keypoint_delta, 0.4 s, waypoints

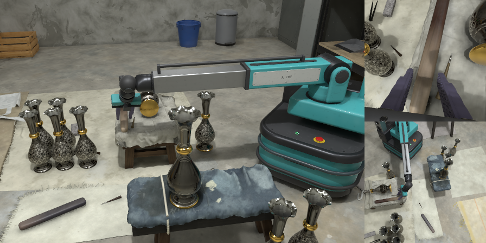R -285 722 1357, -22 83 51, 96 9 28, 48. Camera 1023, 0 48 87, 100 0 0

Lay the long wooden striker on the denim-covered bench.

R495538507500497504500497504
